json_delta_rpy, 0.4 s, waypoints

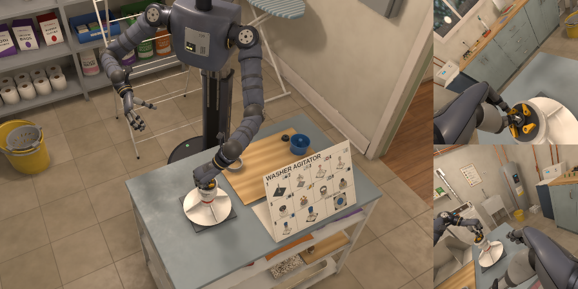R 503 -34 290, -12 88 -47, 99 13 0, 96, tips 15 -12 123, 21 106 124, 4 106 125, -13 107 122, -28 104 102. L 660 298 194, 2 -1 -100, -64 77 -2, 0, tips 15 -35 125, 16 -53 126, 6 -44 66, -10 -42 58, -22 -41 53. Base. Camera 1506 731 1455, -62 -28 -73, -43 90 2

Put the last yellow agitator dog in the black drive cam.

{"right": {"position": {"x": 0.0, "y": 0.1, "z": 0.1}, "thumb": {"thumb_x": 0.0, "thumb_y": 0.1, "thumb_z": 0.0}}, "left": {"position": {"x": 0.1, "y": 0.2, "z": 17.1}, "grip": 0.10, "thumb": {"thumb_x": -0.1, "thumb_y": 5.0, "thumb_z": -0.3}, "index": {"index_x": -1.2, "index_y": -10.2, "index_z": 0.3}, "middle": {"middle_x": 0.0, "middle_y": 0.0, "middle_z": 6.0}, "ring": {"ring_x": 0.0, "ring_y": 2.0, "ring_z": 3.0}, "little": {"little_x": 0.0, "little_y": 2.0, "little_z": 3.0}}, "base": {"forward": 0.0, "left": 0.1, "turn_left": 0.0}}
